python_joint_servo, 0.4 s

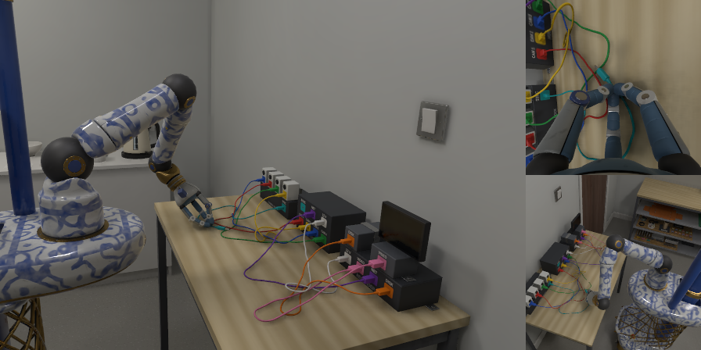R joints -16 59 41 114 89 -79 161, 453 191 20, 52 -49 -70, -51 47 -72, 0, tips 0 -7 148, 7 4 148, -7 4 148. Torso joints 513. Base. Camera 99 -1050 547, 38 88 -27, 92 -39 4
arm.servo_j([-0.280, 1.023, 0.724, 1.990, 1.547, -1.386, 2.807])
arm.gripper.move(0.000)
arm.move_thumb(0.000, -0.007, 0.148)
arm.move_index(0.007, 0.004, 0.148)
arm.move_middle(-0.007, 0.004, 0.148)
torso.move(0.513)
base.move(0.000, 0.000, 0.000)

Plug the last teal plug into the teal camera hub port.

arm.servo_j([-0.315, 1.031, 0.732, 2.008, 1.565, -1.401, 2.851])
arm.move_thumb(0.000, -0.001, 0.144)
arm.move_index(-0.001, 0.000, 0.143)
arm.move_middle(0.004, -0.002, 0.143)
